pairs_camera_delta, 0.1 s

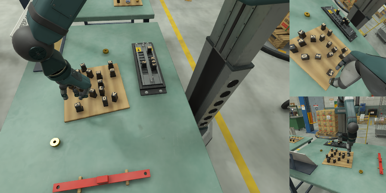R -246 1 559, -45 60 66, 83 2 56, 19, tips 15 23 125, 15 71 126, 6 44 74. Base. Camera 555, 4 -60 -80

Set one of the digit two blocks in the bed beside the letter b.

position x=+0 y=+6 z=+8 rotation rx=-0.1 ry=+0.0 rz=+0.2 grip=-1 thumb thumb_x=+0 thumb_y=+0 thumb_z=+0 index index_x=-1 index_y=-1 index_z=+0 middle middle_x=+0 middle_y=+0 middle_z=+0 | base forward=+0 left=+0 turn_left=+0.0
